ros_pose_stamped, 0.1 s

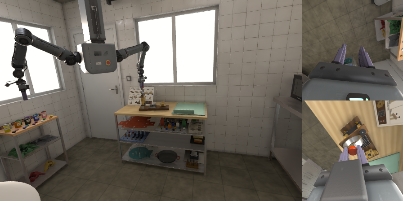R 128 -611 317, 0 1 -100, 26 -96 -1, 28. L 169 619 416, 0 0 -100, 100 0 0, 40. Base. Camera -1509 650 655, 73 -63 -25, -66 -75 -7
right_pose: {position: {x: 0.1283, y: -0.6109, z: 0.3170}, orientation: {x: -0.991, y: -0.133, z: 0.000, w: 0.003}}
right_gripper: {position: 0.0282}
left_pose: {position: {x: 0.1691, y: 0.6195, z: 0.4159}, orientation: {x: -0.708, y: -0.707, z: 0.000, w: 0.000}}
left_gripper: {position: 0.0400}
base: {forward: 0.0000, left: 0.0000, turn_left: 0.000}

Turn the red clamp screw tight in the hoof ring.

right_pose: {position: {x: 0.1280, y: -0.6109, z: 0.3171}, orientation: {x: -1.000, y: -0.011, z: 0.002, w: -0.001}}
right_gripper: {position: 0.0222}
left_pose: {position: {x: 0.1690, y: 0.6195, z: 0.4160}, orientation: {x: -0.708, y: -0.707, z: 0.000, w: 0.000}}
base: {forward: -0.0002, left: -0.0002, turn_left: 0.000}
